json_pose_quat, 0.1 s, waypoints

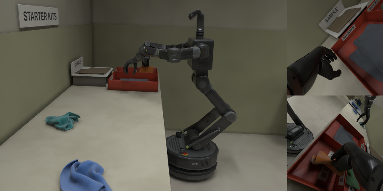R 439 -347 126, 0 0 -100, 1 100 0, 0, tips 12 36 124, 23 51 126, 1 51 126, -13 48 122, -28 49 109. L 576 171 161, 8 -3 -100, -94 32 -8, 40, tips 15 -19 124, 21 -74 125, 4 -74 125, -13 -75 122, -27 -77 109. Base. Camera 454 2243 602, 0 -96 -29, -100 -1 4
{"right": {"position": [0.439, -0.347, 0.126], "rotation": [0.000, 0.006, 1.000, -0.001], "gripper": 0.000, "thumb": [0.012, 0.036, 0.124], "index": [0.023, 0.051, 0.126], "middle": [0.001, 0.051, 0.126], "ring": [-0.013, 0.048, 0.122], "little": [-0.028, 0.049, 0.109]}, "left": {"position": [0.576, 0.171, 0.161], "rotation": [0.024, -0.583, 0.811, -0.035], "gripper": 0.040, "thumb": [0.015, -0.019, 0.124], "index": [0.021, -0.074, 0.125], "middle": [0.004, -0.074, 0.125], "ring": [-0.013, -0.075, 0.122], "little": [-0.027, -0.077, 0.109]}, "base": [0.000, 0.000, 0.000]}

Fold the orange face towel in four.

{"right": {"position": [0.439, -0.316, 0.180], "rotation": [0.000, 0.005, 0.999, -0.032], "thumb": [0.019, 0.069, 0.108], "index": [0.019, 0.030, 0.116], "middle": [0.005, 0.040, 0.120]}, "left": {"rotation": [0.019, -0.584, 0.811, -0.031], "index": [0.021, -0.075, 0.125], "middle": [0.004, -0.075, 0.126], "ring": [-0.013, -0.074, 0.121], "little": [-0.028, -0.077, 0.109]}}
